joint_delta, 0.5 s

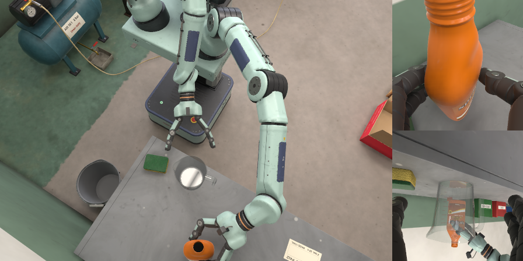R joints -85 73 -36 112 30 -40 -59, 520 330 73, 74 51 -44, -56 83 0, 152, tips 0 -92 177, 15 90 178, -15 90 178. L joints 40 53 14 48 19 57 -22, 839 560 157, 75 -39 -53, -53 -84 -13, 59, tips 0 42 176, 15 -36 178, -15 -43 178. Torso joints 535. Camera 801 526 1139, -30 -18 -94, -50 86 0

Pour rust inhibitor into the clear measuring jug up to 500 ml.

R500500500502501498501500t500500500i500500500m500500500 L602452653669544399247485t500476493i500518496m500518497
